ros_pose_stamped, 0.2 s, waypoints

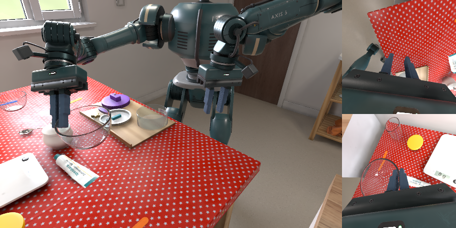R 662 -231 948, 58 23 -78, 16 -97 -17, 6. L 448 94 917, 5 -7 -100, 56 -83 9, 30. Base. Camera 983 105 1196, -84 -21 -50, -25 97 0
right_pose: {position: {x: 0.6619, y: -0.2310, z: 0.9476}, orientation: {x: -0.942, y: -0.050, z: -0.313, w: 0.107}}
right_gripper: {position: 0.0061}
left_pose: {position: {x: 0.4481, y: 0.0941, z: 0.9170}, orientation: {x: 0.955, y: 0.293, z: 0.011, w: 0.042}}
left_gripper: {position: 0.0304}
base: {forward: 0.0000, left: 0.0000, turn_left: 0.000}

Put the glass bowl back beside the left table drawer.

right_pose: {position: {x: 0.6601, y: -0.1867, z: 0.9355}, orientation: {x: -0.928, y: -0.152, z: -0.307, w: 0.142}}
right_gripper: {position: 0.0055}
left_pose: {position: {x: 0.4688, y: 0.1017, z: 0.9120}, orientation: {x: 0.957, y: 0.284, z: 0.015, w: 0.051}}
